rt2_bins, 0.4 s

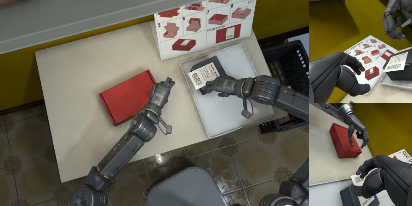R 474 -270 169, 6 5 -100, 81 59 8, 26, tips 13 20 104, 20 58 105, 5 59 105, -8 34 56, -18 33 50. L 568 -133 150, 30 -53 -79, -56 57 -60, 30, tips 13 -18 104, 20 -61 105, 5 -61 106, -8 -34 56, -18 -32 50. Base. Camera 376 30 1052, 18 -10 -98, -46 -89 0

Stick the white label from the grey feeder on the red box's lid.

0 80 101 134 121 136 112 172 128 128 128 128 128 128 128 128 128 128 128 128 128 128 128 127 107 125 133 94 91 157 128 128 128 128 128 128 128 128 128 128 128 128 128 128 128 128 128 128
